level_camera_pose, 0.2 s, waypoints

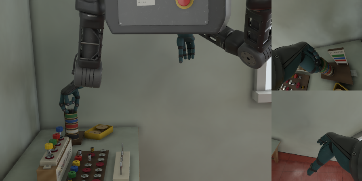R 200 224 1631, 0 100 0, 33 0 94, 96, tips 15 -12 123, 21 106 124, 4 106 125, -13 107 122. L -304 438 1645, 0 100 -1, 86 0 51, 26, tips 15 -26 125, 24 -66 126, 6 -67 127, -10 -40 66. Base. Camera 591, -1 21 98, 100 3 0
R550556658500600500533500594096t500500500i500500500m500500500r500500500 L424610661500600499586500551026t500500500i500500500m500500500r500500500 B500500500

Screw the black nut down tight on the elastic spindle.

L424610661500600499587500549011t502483494i499505497m500507495r500500498
